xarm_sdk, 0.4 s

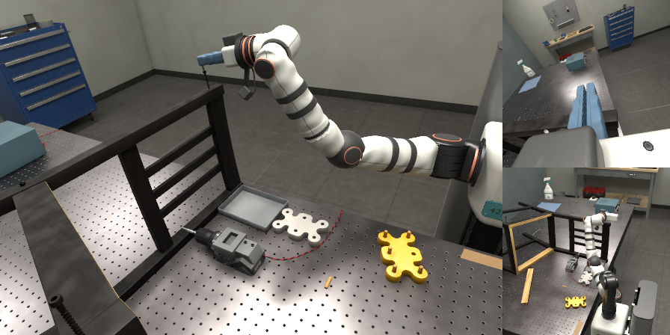R 259 -705 401, 3 -98 -19, -100 -2 -3, 3. Camera 876 -182 627, -68 -47 -56, -51 86 -10
arm.set_servo_cartesian([258.7, -704.8, 401.4, -171.1, -78.8, -97.6])
arm.set_gripper_position(25)

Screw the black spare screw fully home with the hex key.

arm.set_servo_cartesian([257.9, -706.2, 403.8, -164.0, -78.5, -94.8])
arm.set_gripper_position(3)
